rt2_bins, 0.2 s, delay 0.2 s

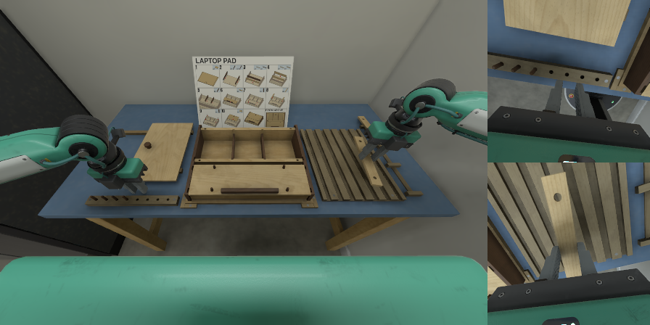R 477 -414 96, 2 4 -100, -15 -99 -4, 29. L 370 317 71, 0 0 -100, 0 -100 0, 21. Base. Head 0 52. Camera 128 0 505, 62 0 -79, 0 -100 0

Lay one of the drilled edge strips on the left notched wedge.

0 135 165 129 130 127 131 255 127 145 121 128 128 128 207 128 128 128 128 128
